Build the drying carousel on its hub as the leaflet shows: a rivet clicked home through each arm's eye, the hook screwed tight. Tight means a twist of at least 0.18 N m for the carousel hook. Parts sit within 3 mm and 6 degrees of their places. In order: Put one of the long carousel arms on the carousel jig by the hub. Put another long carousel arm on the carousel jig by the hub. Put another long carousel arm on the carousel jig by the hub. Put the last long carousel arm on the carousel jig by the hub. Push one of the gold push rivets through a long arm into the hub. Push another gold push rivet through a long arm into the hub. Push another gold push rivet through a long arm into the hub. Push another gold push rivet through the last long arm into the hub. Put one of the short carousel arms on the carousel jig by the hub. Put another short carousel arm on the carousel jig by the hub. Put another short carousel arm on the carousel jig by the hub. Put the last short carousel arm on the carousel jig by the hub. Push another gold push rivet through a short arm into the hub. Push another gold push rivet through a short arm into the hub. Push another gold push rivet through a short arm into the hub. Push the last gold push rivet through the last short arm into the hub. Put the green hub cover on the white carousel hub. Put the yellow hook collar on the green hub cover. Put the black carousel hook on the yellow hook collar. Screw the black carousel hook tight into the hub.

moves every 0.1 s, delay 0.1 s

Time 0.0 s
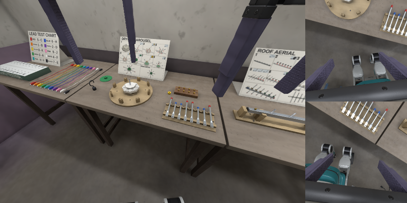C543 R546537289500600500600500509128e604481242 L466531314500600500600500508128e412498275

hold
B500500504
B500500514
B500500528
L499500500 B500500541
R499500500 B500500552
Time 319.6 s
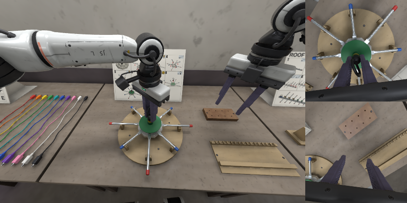C543 R567575314500600500569500427060e622526267 L495591313500600500434500575023e423521290

L499501500500541500500
L499501500500541500500
L499502501500541500500
L500501501501541500500
L500501501501541500500
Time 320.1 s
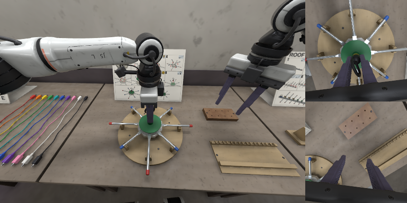C543 R567575314500600500569500427060e622526267 L494591313500600499507501600023e423525291

L499501501500541500500
L500500500500495500500
hold
hold
hold
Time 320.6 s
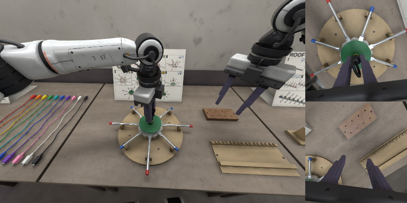C543 R567575314500600500569500427060e622526266 L494591313500600500533500594023e422526291

hold
L501500500500499500494
hold
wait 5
L500500500500501499500
hold
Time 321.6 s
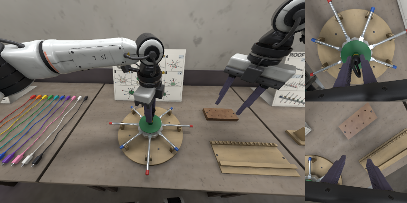C543 R567575314500600500569500427060e622526266 L494591313500600500533500594023e423526291

L501500500500502500500
L501499500500502500500
L500500500
L499500500500501499500
L499500500500502500500
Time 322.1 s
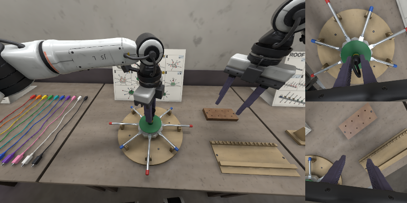C543 R567575314500600500569500427060e622526266 L494591313500600500535500594023e423526291

L500500500500502500500
L500500500500502500500
L500499500500502500500
L500499500500502500500
L501499500500502500500
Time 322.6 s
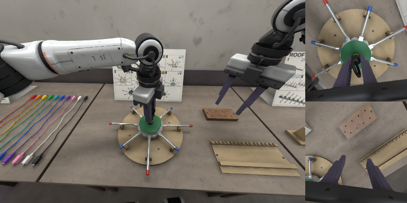C543 R567575314500600500569500427060e622526266 L494591313500600500538500592023e422526291

L501499500500502500500
L501499500500502500500
hold
hold
L500499500500502500500
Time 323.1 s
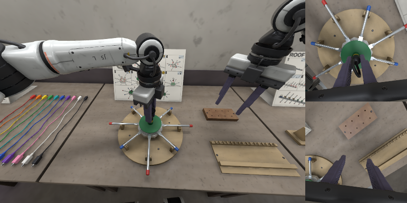C543 R567575314500600500569500427060e622526266 L494591313500600500540500591023e423526291

L500500500
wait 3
L500500500500501500500
hold
hold
L501500500500502500500
hold
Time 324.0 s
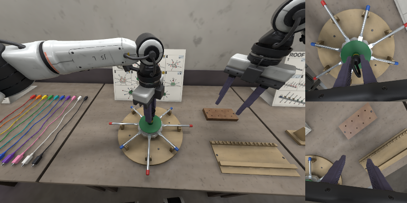C543 R567575314500600500569500427060e622526266 L494591313500600500542500591023e423526291

hold
L500500500500502499500
hold
hold
L500500500500501500500
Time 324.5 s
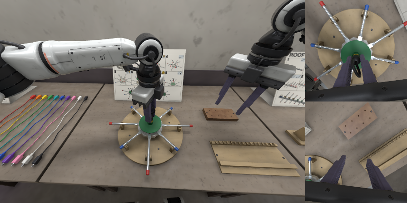C543 R567575314500600500569500427060e622526266 L494591313500600500544500590023e422526291

hold
L500500500500502500500
hold
hold
L500500500500502500500
hold
